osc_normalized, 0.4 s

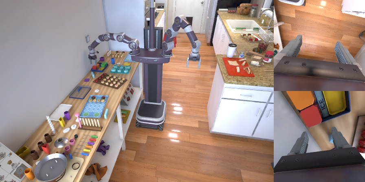R 41 -743 114, 3 -7 -100, 28 96 -6, 67. L 295 457 293, 0 0 -100, 0 100 0, 94. Base. Camera 1959 313 1154, -79 -21 -58, -22 97 -5

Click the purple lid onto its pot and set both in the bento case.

[0.602, 0.031, 0.035, -0.058, -0.161, -0.671, -0.42, 0.002, 0.002, -0.001, 0.000, 0.000, 0.000, -1.00, 0.000, 0.000, 0.000]
